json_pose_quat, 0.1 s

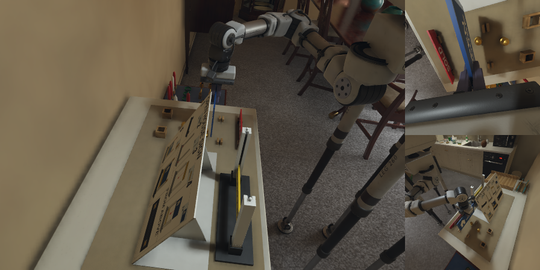R 651 -79 185, 1 0 -100, 100 0 1, 4. Base. Camera 654 683 698, 3 -74 -67, -99 -9 5
{"arm": {"position": [0.651, -0.079, 0.185], "rotation": [0.002, 0.708, 0.706, 0.003], "gripper": 0.004}, "base": [0.000, 0.000, 0.000]}

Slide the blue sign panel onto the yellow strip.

{"arm": {"position": [0.606, -0.054, 0.209], "rotation": [-0.001, 0.708, 0.706, 0.002], "gripper": 0.000}}
